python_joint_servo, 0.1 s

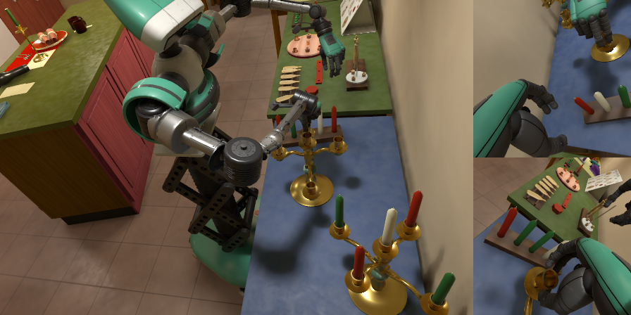R joints 81 30 -94 100 93 -47 -26, 399 64 204, 2 0 -100, -2 100 0, 36, tips 15 21 124, 24 72 125, 6 72 125, -10 40 65, -22 40 58. L joints 99 75 -104 97 118 -55 -49, 479 306 275, 0 0 -100, -50 86 0, 42, tips 16 -18 124, 23 -75 125, 6 -75 125, -10 -40 66, -21 -39 60. Torso joints 343. Base. Camera 503 -861 1022, -29 65 -70, 96 20 -22
right.servo_j([1.407, 0.516, -1.645, 1.751, 1.618, -0.822, -0.452])
right.gripper.move(0.036)
right.move_thumb(0.015, 0.021, 0.124)
right.move_index(0.024, 0.072, 0.125)
right.move_middle(0.006, 0.072, 0.125)
right.move_ring(-0.010, 0.040, 0.065)
right.move_little(-0.022, 0.040, 0.058)
left.servo_j([1.735, 1.306, -1.821, 1.685, 2.064, -0.959, -0.853])
left.gripper.move(0.042)
left.move_thumb(0.016, -0.018, 0.124)
left.move_index(0.023, -0.075, 0.125)
left.move_middle(0.006, -0.075, 0.125)
left.move_ring(-0.010, -0.040, 0.066)
left.move_little(-0.021, -0.039, 0.060)
torso.move(0.343)
base.move(0.000, 0.000, 0.000)

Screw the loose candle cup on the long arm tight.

right.servo_j([1.355, 0.402, -1.553, 1.533, 1.887, -1.092, -1.059])
right.move_middle(0.006, 0.071, 0.125)
right.move_little(-0.021, 0.039, 0.059)
left.servo_j([1.735, 1.307, -1.821, 1.684, 2.066, -0.960, -0.855])
left.move_index(0.023, -0.076, 0.125)
left.move_ring(-0.010, -0.041, 0.065)
